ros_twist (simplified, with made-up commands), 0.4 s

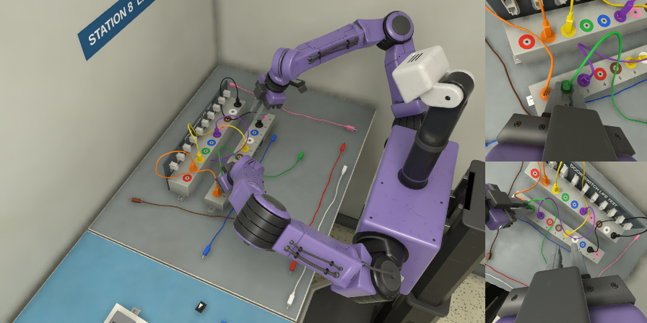R 515 -163 231, 36 9 -93, 69 -70 20, 21. L 551 4 61, 50 -29 -82, -50 -87 0, 21. Base. Camera 150 740 1149, 27 -59 -76, -91 -42 0

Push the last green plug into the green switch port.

right_twist: {linear: {x: -0.031, y: -0.008, z: -0.007}, angular: {x: -0.17, y: 0.10, z: 0.09}}
right_gripper: {position: 0.021}
left_twist: {linear: {x: -0.006, y: 0.005, z: 0.065}, angular: {x: 0.03, y: -0.01, z: -0.04}}
left_gripper: {position: 0.021}
cmd_vel: {linear: {x: 0.000, y: 0.000}, angular: {z: 0.000}}
